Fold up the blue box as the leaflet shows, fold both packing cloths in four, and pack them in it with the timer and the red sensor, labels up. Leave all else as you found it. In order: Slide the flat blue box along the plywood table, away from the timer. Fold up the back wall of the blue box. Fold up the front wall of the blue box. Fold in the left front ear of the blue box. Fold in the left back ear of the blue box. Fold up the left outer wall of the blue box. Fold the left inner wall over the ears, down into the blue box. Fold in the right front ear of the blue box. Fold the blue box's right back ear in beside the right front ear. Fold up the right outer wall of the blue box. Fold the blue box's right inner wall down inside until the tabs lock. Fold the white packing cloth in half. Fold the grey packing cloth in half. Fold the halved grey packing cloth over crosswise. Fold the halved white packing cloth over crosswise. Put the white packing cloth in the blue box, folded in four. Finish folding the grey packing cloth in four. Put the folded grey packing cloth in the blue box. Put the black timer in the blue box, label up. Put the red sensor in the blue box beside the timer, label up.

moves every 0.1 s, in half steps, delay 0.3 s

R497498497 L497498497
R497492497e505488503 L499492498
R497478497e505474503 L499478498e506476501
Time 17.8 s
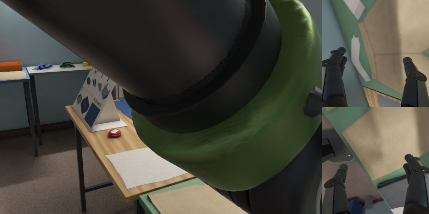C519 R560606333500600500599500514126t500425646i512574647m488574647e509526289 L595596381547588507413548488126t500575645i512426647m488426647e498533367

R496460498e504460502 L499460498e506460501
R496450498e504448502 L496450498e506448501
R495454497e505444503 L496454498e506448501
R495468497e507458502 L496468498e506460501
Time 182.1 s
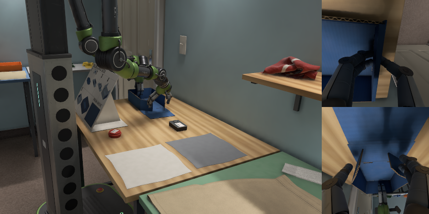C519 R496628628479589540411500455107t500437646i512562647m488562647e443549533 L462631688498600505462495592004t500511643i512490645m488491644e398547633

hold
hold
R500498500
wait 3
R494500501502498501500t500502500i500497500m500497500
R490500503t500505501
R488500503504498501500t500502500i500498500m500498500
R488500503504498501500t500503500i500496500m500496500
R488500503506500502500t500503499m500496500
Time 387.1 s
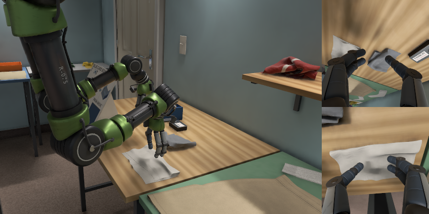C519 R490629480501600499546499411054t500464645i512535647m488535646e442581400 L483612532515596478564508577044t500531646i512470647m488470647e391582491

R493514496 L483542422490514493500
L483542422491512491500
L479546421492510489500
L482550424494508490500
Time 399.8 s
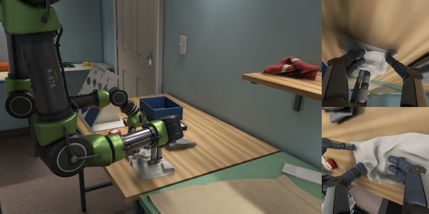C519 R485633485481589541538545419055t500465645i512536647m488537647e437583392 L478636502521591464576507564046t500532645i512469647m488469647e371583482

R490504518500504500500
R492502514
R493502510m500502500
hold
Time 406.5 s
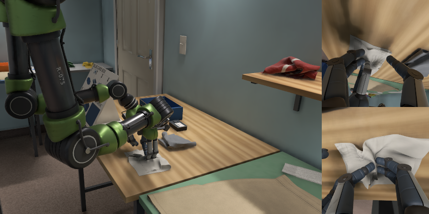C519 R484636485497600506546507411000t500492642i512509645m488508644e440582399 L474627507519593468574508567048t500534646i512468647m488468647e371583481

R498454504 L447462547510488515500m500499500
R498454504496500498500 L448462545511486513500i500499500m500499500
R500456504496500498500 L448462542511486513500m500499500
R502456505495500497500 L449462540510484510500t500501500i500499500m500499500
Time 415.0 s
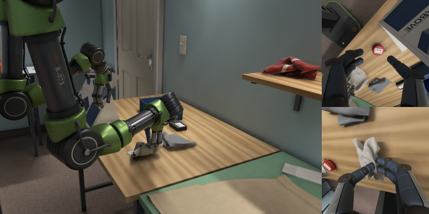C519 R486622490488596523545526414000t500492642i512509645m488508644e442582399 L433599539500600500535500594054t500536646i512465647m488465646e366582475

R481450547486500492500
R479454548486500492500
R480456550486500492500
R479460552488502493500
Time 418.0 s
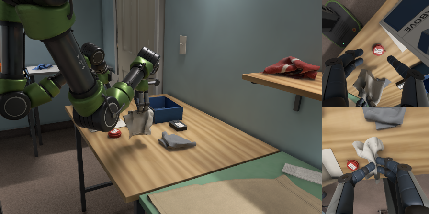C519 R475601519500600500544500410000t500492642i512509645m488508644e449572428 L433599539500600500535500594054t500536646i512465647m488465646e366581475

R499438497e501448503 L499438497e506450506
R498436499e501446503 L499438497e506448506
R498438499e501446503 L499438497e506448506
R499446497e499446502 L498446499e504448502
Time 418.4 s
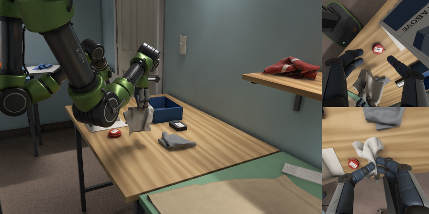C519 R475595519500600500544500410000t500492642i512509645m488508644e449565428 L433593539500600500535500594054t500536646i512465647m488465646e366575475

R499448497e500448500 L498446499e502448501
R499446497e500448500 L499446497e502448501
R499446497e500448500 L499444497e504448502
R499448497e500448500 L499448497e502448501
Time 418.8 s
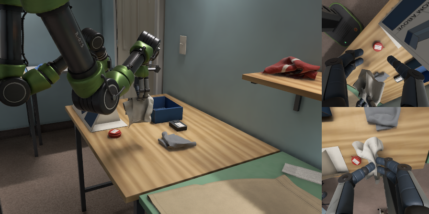C519 R475585519500600500544500410000t500492642i512509645m488508644e449556428 L433583539500600500535500594054t500536646i512465647m488465646e367566475

R499448497e500448500 L499450497e502448501
R499448497e500448500 L499450497e502448501
R499446497e500448500 L499446497e502448501
R499446497e500448500 L499446497e502448501
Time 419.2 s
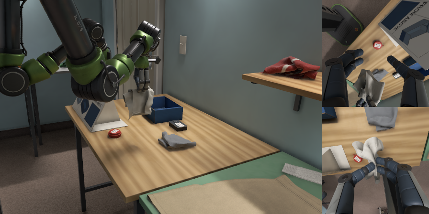C519 R475576519500600500544500410000t500492642i512509645m488508644e449547428 L433574539500600500535500594054t500536646i512465647m488465646e367557475

R497446496e500448500 L499446497e504448502
R497448496e500448500 L499448497e502448501
R499452497e498448499 L499450497e500448500
R499460497e499450497 L499460497e496446498
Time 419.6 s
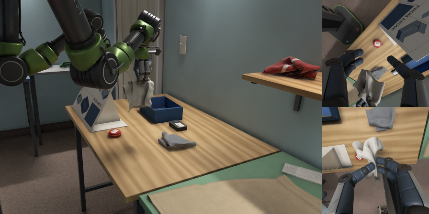C519 R475566519500600500544500410000t500492642i512509645m488508644e449538429 L433564539500600500535500594054t500536646i512465647m488465646e367548475

R499472497e499462497 L499472497e496460498
hold
R499494497
hold
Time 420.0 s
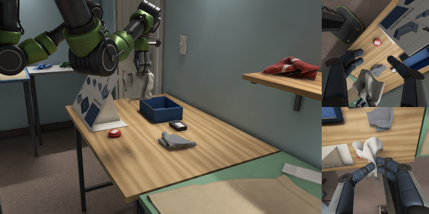C519 R475559519500600500544500410000t500492642i512509645m488508644e449530428 L433558539500600500535500594054t500536646i512465647m488465646e366540475

hold
B501501500
B504506500
B510512500
B516520500
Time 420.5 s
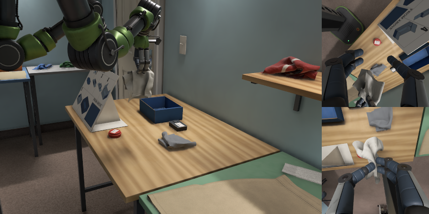C519 R475558519500600500544500410000t500492642i512509645m488508644e449529428 L433557539500600500535500594054t500536646i512465647m488465646e366539475

B521527500
B525533501
B530538501
B534544500
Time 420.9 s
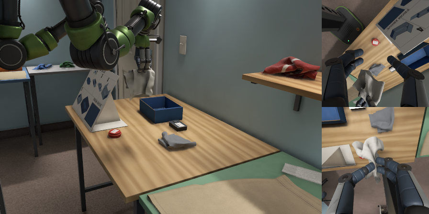C519 R476558525500600501544501410000t500492642i512509645m488508644e451529438 L434556546500600501535499594054t500536646i512465647m488465646e368539484

B538548500
B540551501
B542553501
L498500499 B543556500
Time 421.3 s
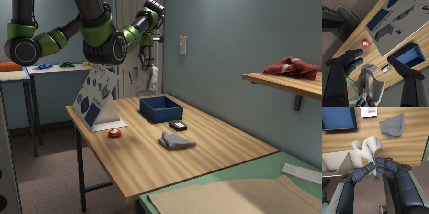C519 R480558548500600500544500410000t500492642i512509645m488508644e455529460 L438557568500600500535500594054t500536646i512465647m488465646e371539507

B544557500
B544557501
B544555501
B542553501
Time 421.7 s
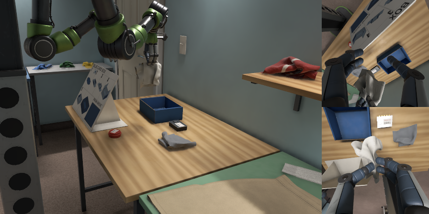C519 R485558577500600500544500410000t500492642i512509645m488508644e460529490 L443557597500600500535500594054t500536646i512465647m488465646e376539536

B540551500
B537548500
B533543500
B529537501
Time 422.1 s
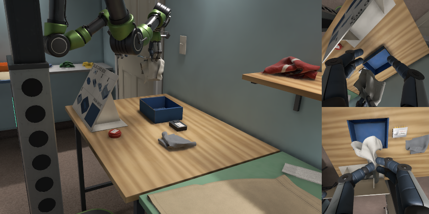C519 R489558607500600500544500410000t500492642i512509645m488508644e464529518 L447557627500600500535500594054t500536646i512465647m488465646e381539564

B525532501
B520526500
B515519500
B509511500
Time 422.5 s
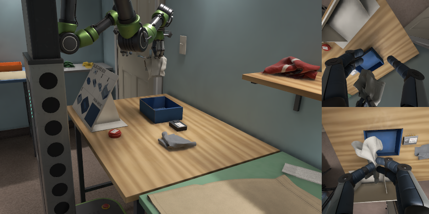C519 R493558629500600500544500410000t500492642i512509645m488508644e468529539 L451557649500600500535500594054t500536646i512465647m488465646e384539585

hold
hold
hold
hold
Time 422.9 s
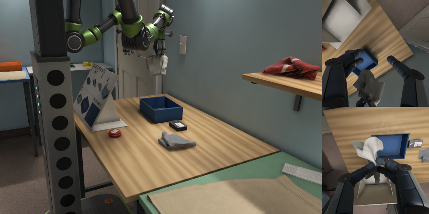C519 R494559638500600500544500410000t500492642i512509645m488508644e469529546 L452557658500600500535500594054t500536646i512465647m488465646e385539592

hold
hold
R500500500 L500500500
hold
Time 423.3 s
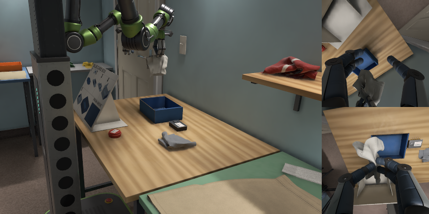C519 R494558636500600500544500410000t500492642i512509645m488508644e469529546 L452557656500600500535500594054t500536646i512465647m488465646e385539592

hold
hold
hold
hold
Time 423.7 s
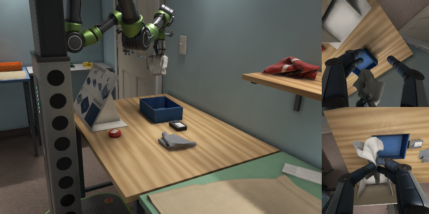C519 R494558637500600500544500410000t500492642i512509645m488508644e469529546 L452557657500600500535500594054t500536646i512465647m488465646e385539592

hold
hold
hold
hold
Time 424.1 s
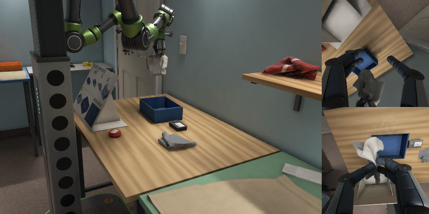C519 R494558637500600500544500410000t500492642i512509645m488508644e469529546 L452557657500600500535500594054t500536646i512465647m488465646e385539592

R486510513
R476522528500502500500
R467534539
R466538541
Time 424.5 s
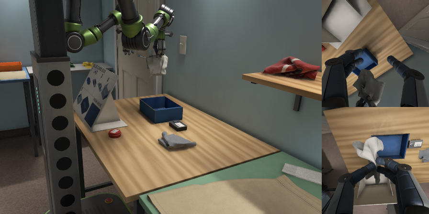C519 R494559637500600500544500410000t500492642i512509645m488508644e469529546 L452557657500600500535500594054t500536646i512465647m488465646e385539592

R468542537500502500500
R473542533
R477544529500502500500
R480546523500502500500
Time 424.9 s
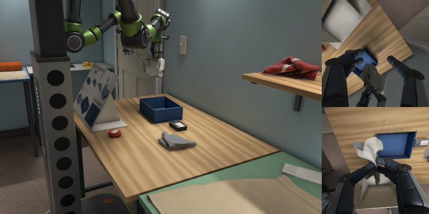C519 R488565645500600500543500410000t500492642i512509645m488508644e467528549 L452557657500600500535500594054t500536646i512465647m488465646e385539592

R485550519
R486552517
R489554517
R490558515
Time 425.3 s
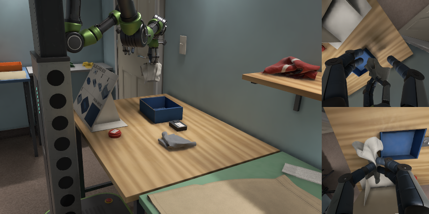C519 R485575650500600499542499409000t500492642i512509645m488508644e466526552 L452557657500600500535500594054t500536646i512465647m488465646e385539592

R492562511
R492562510
R494562506
R495560504
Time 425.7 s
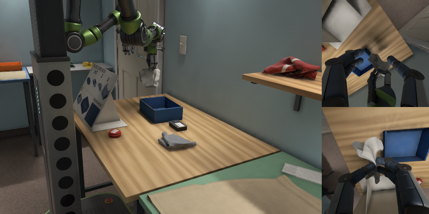C519 R483583653500600499542499409000t500492642i512509645m488508644e466525554 L452557657500600500535500594054t500536646i512465647m488465646e385539592

R497562501504500500500
R498562495506502501500
R504562484508502502500
R509560475508500502500
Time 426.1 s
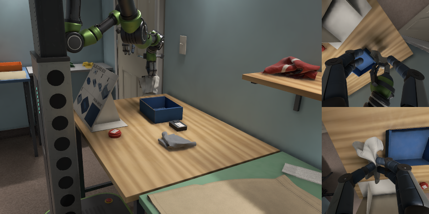C519 R483594654500600499542500409000t500492642i512509645m488508644e466524557 L452557657500600500535500594054t500536646i512465647m488465646e385539592

R511554467510500503500
R514544462511500504500
R518530455513500505500
R522520448513500505500
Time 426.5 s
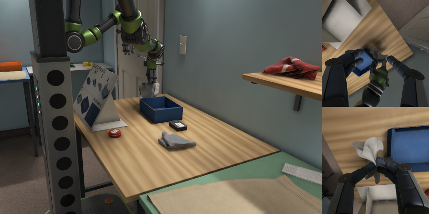C519 R484605651498600504542504409000t500492642i512509645m488508644e467525554 L452557657500600500535500594054t500536646i512465647m488465646e385539592

R526514441513500505500
R527514439512500507500
R528514438514500508500
R527516439516500509500
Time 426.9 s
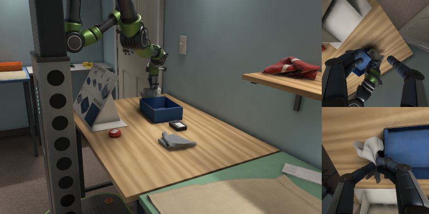C519 R487609644495599511541512410000t500492642i512509645m488508644e467530545 L452557657500600500535500594054t500536646i512465647m488465646e385539592

R527518439517500507500
R526520441517500507500
R525522443517500507500
R522526444517500507500
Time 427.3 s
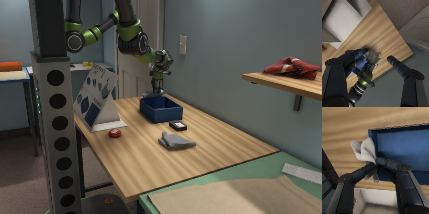C519 R492612634491598520541522411000t500492642i512509645m488508644e466534534 L452557657500600500535500594054t500536646i512465647m488465646e385539592

R522530448513500505500
R520530452511500506500
R514524467
hold
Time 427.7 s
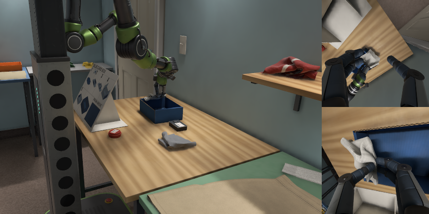C519 R496616625487595529540532414000t500492642i512509645m488508644e465537527 L452557657500600500535500594054t500536646i512465647m488465646e385539592

hold
hold
hold
hold
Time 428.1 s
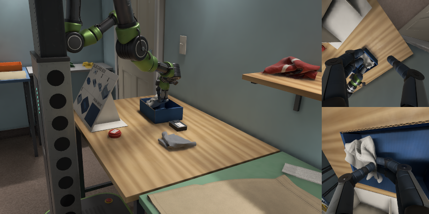C519 R498620621485594531539535415000t500492642i512509645m488508644e466537525 L452557657500600500535500594054t500536646i512465647m488465646e385539592

hold
R499498497
hold
hold
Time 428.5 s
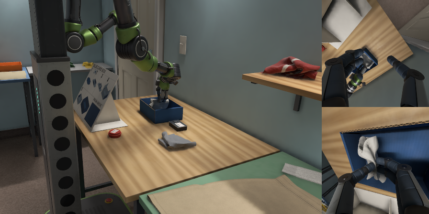C519 R498620621485594531539534415000t500492642i512509645m488508644e466537525 L452557657500600500535500594054t500536646i512465647m488465646e385539592

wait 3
R501506489503500499500
R506516481504500500500
R509522471505500503500
R512524470507500504500
R509526471
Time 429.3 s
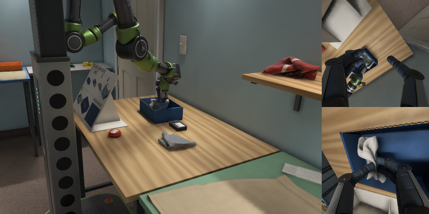C519 R498621619485594532539535415000t500492642i512509645m488508644e466537525 L452557657500600500535500594054t500536646i512465647m488465646e385539592

R511526472506500501500
R510528474506500501500
R510528474
R509528475504500502500
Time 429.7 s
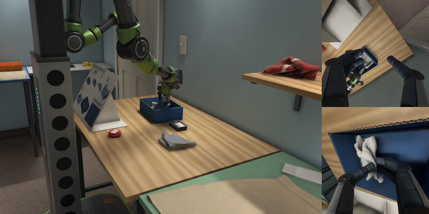C519 R500625615483592535539539416000t500492642i512509645m488508644e467537524 L452557657500600500535500594054t500536646i512465647m488465646e385539592

R508528477
R507532479502500501500
R505530482
R503522486
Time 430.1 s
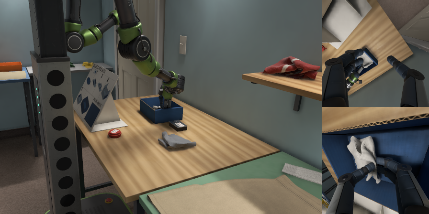C519 R502630611483591537538541417000t500492642i512509645m488508644e470536524 L452557657500600500535500594054t500536646i512465647m488465646e385539592

hold
hold
hold
hold
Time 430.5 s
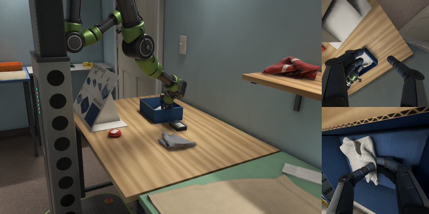C519 R503634608482591538538542418000t500492642i512509645m488508644e472535526 L452557657500600500535500594054t500536646i512465647m488465646e385539592

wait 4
R498500499
Rt500513494i500489495m500489495
R496502498493500496500t500509497i500492497m500493497
R498502499485500494500t500508498i500493498m500494498
R498500499478500490500t500504499i500496499m500497499
R500498496473500487500t500495501i500503500m500503500
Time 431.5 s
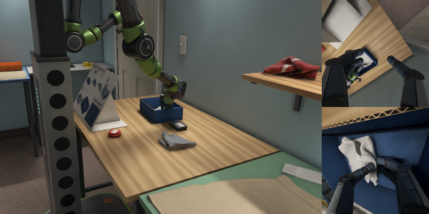C519 R502635608483592536539540417000t500492642i512509645m488509645e472535526 L452557657500600500535500594054t500536646i512465647m488465646e385539592

R501496494467500484500t500490503i500508501m500508501
R502496492466500483500t500490503
R502494492464500482500t500491502i500507501m500507501
R502492492464500482500i500505501m500505501
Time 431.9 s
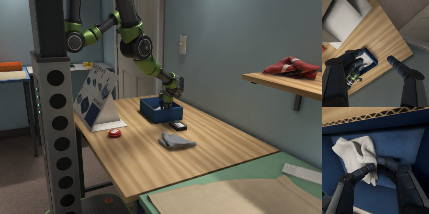C519 R503635608489597523541525412007t500488643i512512646m488512645e469536526 L452557657500600500535500594054t500536646i512465647m488465646e385539592

R504490493464500482500
R504488493466500483500t500498500i500503500m500503500
R502482492473500487500m500502500
R502476492478502490500t500498500i500502500m500503500
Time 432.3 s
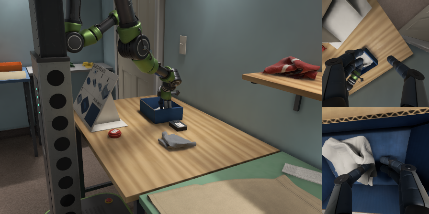C519 R503634606499600502542502409023t500479645i512519647m488519647e467536528 L452557657500600500535500594054t500536646i512465647m488465646e385539592

R502464492t500498500i500502500m500502500
R500454491t500497500i500503500m500503500
R500442491502500501500t500497500
R501434489506500501500t500496500i500504500m500503500
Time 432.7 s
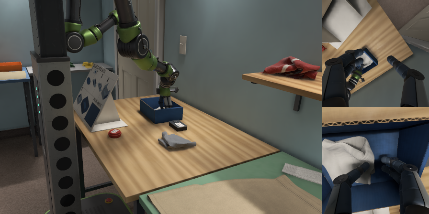C519 R504631605505599488541487410028t500477645i512522647m488522647e467536530 L452557657500600500535500594054t500536646i512465647m488465646e385539592

R505434482508500502500
R506438476509504505500t500497500i500503500m500504500
R507444470509504505500i500502500m500503500
R506450469507506504500
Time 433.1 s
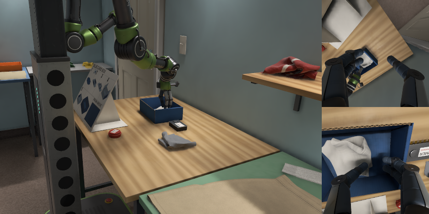C519 R505619603504599491541490409036t500473646i512526647m488525647e463538524 L452557657500600500535500594054t500536646i512465647m488465646e385539592

R504466477
R501482487502502501500
hold
hold
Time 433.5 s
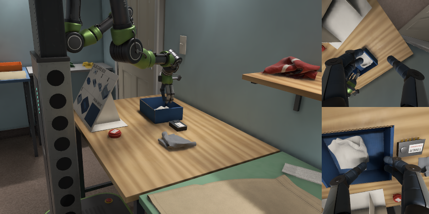C519 R506611598502600495539494408039t500471646i512527647m488528647e460539518 L452557657500600500535500594054t500536646i512465647m488465646e385539592

hold
R506490464502500501500t500498500i500502500m500502500
R512482429504502502500t500496500i500504500m500504500
R516480399506502501500
R517482391506502501500t500497500i500504500m500503500
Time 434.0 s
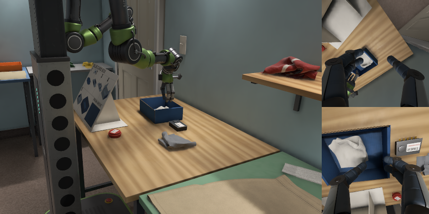C519 R506611598502600495539494408039t500471646i512528647m488528647e460539517 L452557657500600500535500594054t500536646i512465647m488465646e385539592

R517486391506502501500t500497500m500502500
R516492392504502502500t500497500i500503500m500503500
R515498394
R515504394t500498500i500503500m500503500
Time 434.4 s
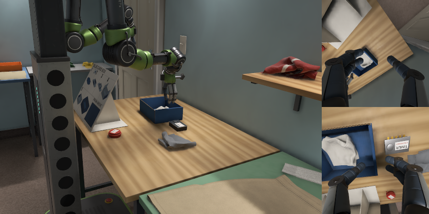C519 R509608582501600498538498407047t500467646i512532647m488532647e452540506 L452557657500600500535500594054t500536646i512465647m488465646e385539592

R516508392500500500500
R514512391t500498500i500502500m500502500
R514516391t500498500
R513520393t500498500i500502500m500502500
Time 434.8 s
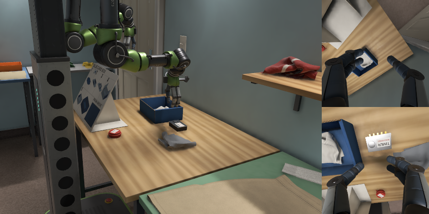C519 R512608562500600500537500407053t500464646i512535647m488535647e445540502 L452557657500600500535500594054t500536646i512465647m488465646e385539592

R515522394
R514524396t500498500i500502500m500502500
R516530397498498499500
R516534397497496501500
